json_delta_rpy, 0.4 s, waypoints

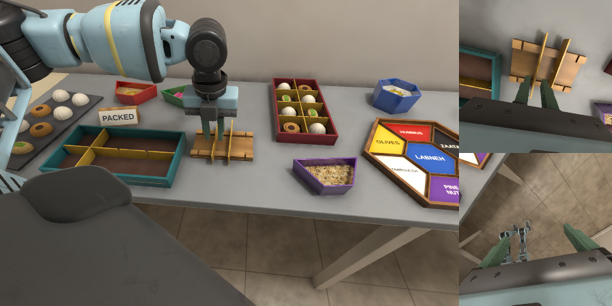R 397 -345 274, 0 0 -100, 0 -100 0, 110. L 480 298 57, 1 0 -100, 52 -86 0, 22. Base. Camera 194 46 404, 55 39 -74, 58 -81 0

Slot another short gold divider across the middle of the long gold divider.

{"right": {"position": {"x": 0.2, "y": -0.3, "z": 0.0}}, "left": {"position": {"x": -0.9, "y": -0.4, "z": -27.2}}}
